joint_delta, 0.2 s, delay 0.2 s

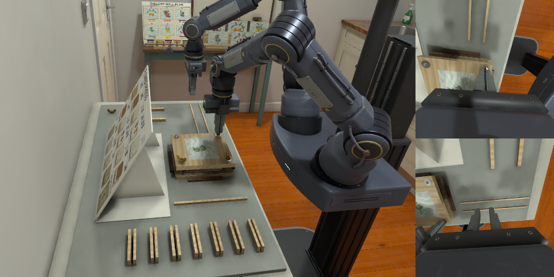R joints -43 35 -64 101 14 58 -22, 448 -270 158, 0 0 -100, 0 -100 0, 20. L joints -26 54 27 94 -43 60 -12, 376 -103 90, 0 0 -100, -100 -4 0, 2. Torso joints 533. Base. Camera 619 835 656, -18 -83 -53, -98 17 7

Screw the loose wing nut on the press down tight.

L509503515502482506422498 B500500500
